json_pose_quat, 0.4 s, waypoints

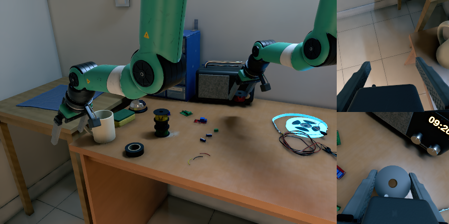R 369 -238 98, 55 -6 -84, -10 -99 1, 55. L 344 398 98, 47 28 -84, 50 -87 0, 80. Base. Camera -446 395 500, 84 -35 -42, -39 -92 -3
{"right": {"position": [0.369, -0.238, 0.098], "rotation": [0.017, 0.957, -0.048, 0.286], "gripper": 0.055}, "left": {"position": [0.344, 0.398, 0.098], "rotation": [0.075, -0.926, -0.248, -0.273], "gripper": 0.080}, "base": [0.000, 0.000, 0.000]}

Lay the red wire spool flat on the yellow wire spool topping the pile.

{"right": {"position": [0.377, -0.072, 0.128], "rotation": [-0.051, 0.935, 0.151, 0.318], "gripper": 0.045}, "left": {"rotation": [0.075, -0.927, -0.248, -0.273]}}
